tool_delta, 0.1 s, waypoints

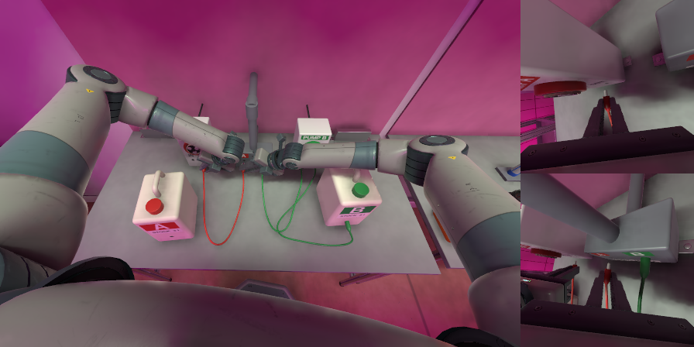R -66 672 484, -67 68 29, 71 71 -2, 14. L -229 671 487, -55 78 29, 82 57 -1, 14. Base. Camera 728, 0 82 57, 100 0 0

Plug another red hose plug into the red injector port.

R500501501499500500486 L500501500499500500486 B500500500
